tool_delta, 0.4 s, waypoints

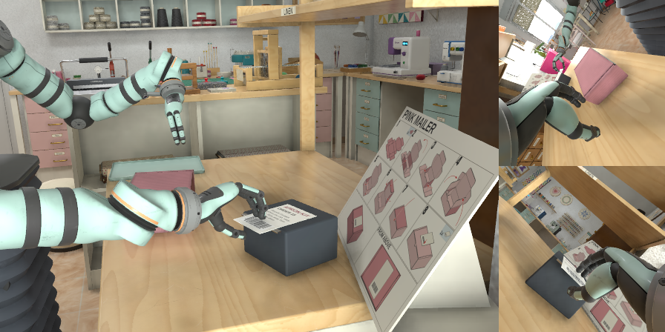R -10 284 712, 56 74 37, 61 -67 42, 28, tips 13 19 104, 18 59 105, 3 60 105. L -185 240 1182, 15 99 -6, -18 8 98, 50, tips 12 -8 104, 18 -70 106, 3 -70 106. Base. Camera 1142, -1 26 97, 100 3 0

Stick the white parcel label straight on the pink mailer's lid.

R500500500500500500491t500504500i500494500m500494500 L500500500500500500501t500500500i500500500m500500500 B500500500
